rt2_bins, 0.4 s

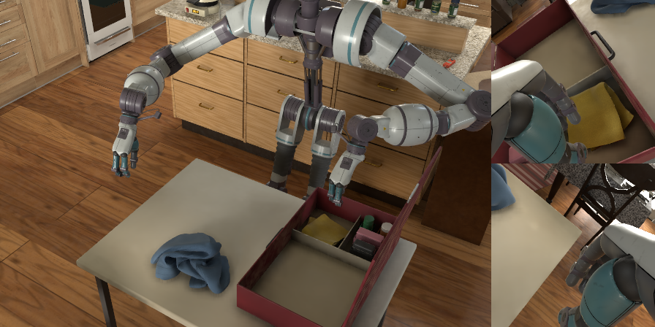R 695 -377 150, -1 0 -100, 99 17 -1, 32, tips 22 32 154, 30 84 154, 6 85 154. L 424 339 152, -14 0 -99, -99 -3 14, 28, tips 21 -34 153, 30 -82 154, 6 -83 154. Base. Camera 1819 787 1360, -69 -41 -60, -52 86 1

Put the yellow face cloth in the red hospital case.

0 128 128 128 128 128 128 185 128 128 128 128 128 128 128 128 128 129 124 119 131 120 169 192 127 131 129 128 126 129 128 127 129 128 128 128
